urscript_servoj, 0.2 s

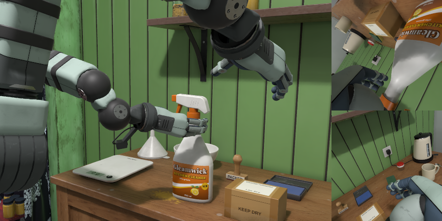R joints 170 0 -88 118 -78 -17 50, 364 -434 326, 63 59 -49, 59 -79 -19, 81, tips 13 -10 103, 18 89 104, 3 90 105, -11 90 102. L joints 120 -17 74 85 48 48 -119, 547 -208 201, 99 16 0, -15 95 28, 79, tips 13 6 104, 18 -85 105, 3 -86 105, -10 -86 102. Torso joints 600. Camera -141 -635 350, 81 57 -15, 58 -82 1
servoj([2.9627, 0.0060, -1.5310, 2.0609, -1.3635, -0.2903, 0.8786]) # right
rq_move(0) # right
set_thumb([0.013, -0.010, 0.103]) # right
set_index([0.018, 0.089, 0.104]) # right
set_middle([0.003, 0.090, 0.105]) # right
set_ring([-0.011, 0.090, 0.102]) # right
servoj([2.0878, -0.2987, 1.2908, 1.4808, 0.8449, 0.8431, -2.0833]) # left
rq_move(4) # left
set_thumb([0.013, 0.006, 0.104]) # left
set_index([0.018, -0.085, 0.105]) # left
set_middle([0.003, -0.086, 0.105]) # left
set_ring([-0.010, -0.086, 0.102]) # left
set_torso([0.600])

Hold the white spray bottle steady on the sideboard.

servoj([2.9639, 0.0066, -1.5321, 2.0606, -1.3642, -0.2914, 0.8779]) # right
servoj([2.0937, -0.2894, 1.2608, 1.4622, 0.7893, 0.8185, -2.1132]) # left
rq_move(6) # left
set_index([0.018, -0.085, 0.106]) # left
set_middle([0.003, -0.085, 0.105]) # left
set_ring([-0.011, -0.086, 0.102]) # left
